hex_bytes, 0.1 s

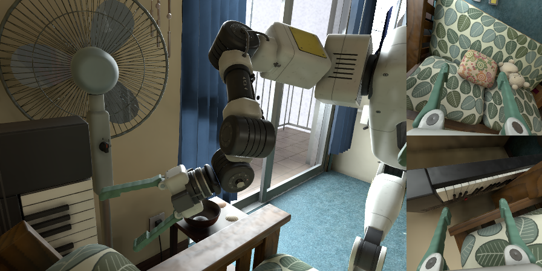R -152 352 502, -89 43 -14, 43 90 6, 124. L 378 156 370, 0 100 0, 83 0 -56, 124. Camera 1089, 1 31 95, 100 -4 0

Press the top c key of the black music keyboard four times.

7FF800800800800800000800800800800800800000
